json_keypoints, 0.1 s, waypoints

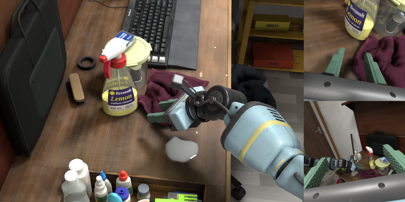R 409 -58 506, 16 98 -7, 99 -16 -2, 110. L 452 413 63, 79 11 -60, 13 -99 -2, 40. Camera -31 969 852, 47 -52 -71, -74 -67 0
{"right": {"points": [389.9, -176.6, 515.0, 344.6, -48.1, 507.9, 472.9, -68.8, 504.7]}, "left": {"points": [356.7, 399.5, 134.3, 455.8, 383.3, 62.0, 448.1, 442.7, 63.1]}}

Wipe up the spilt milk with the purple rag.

{"right": {"points": [389.0, -176.8, 515.4, 343.8, -48.2, 508.5, 472.1, -69.0, 505.6]}, "left": {"points": [360.0, 399.5, 122.4, 459.1, 384.2, 50.0, 450.8, 443.5, 50.9]}}
